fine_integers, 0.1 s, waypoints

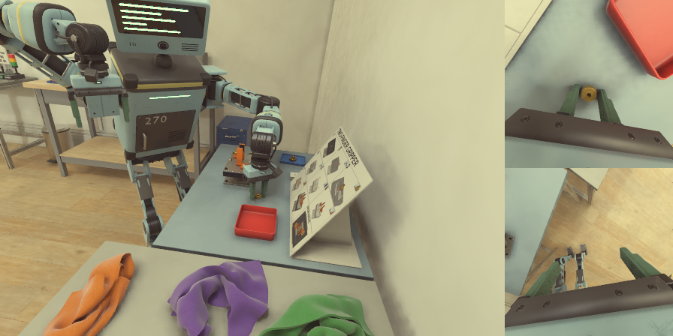R 407 -288 293, 0 0 -100, 0 -100 0, 110. L 613 136 13, 0 0 -100, -18 -98 0, 34. Base. Camera 1234 -396 531, -70 56 -45, 60 80 7
40731,-28801,29316,-31411,-7,-42,11000,61317,13619,1307,-31264,2840,-65,3424,0,0,0

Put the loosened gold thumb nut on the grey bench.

40680,-28771,29403,-31418,5,-14,11000,61332,13620,1357,-31267,2809,-67,4076,-19,19,1
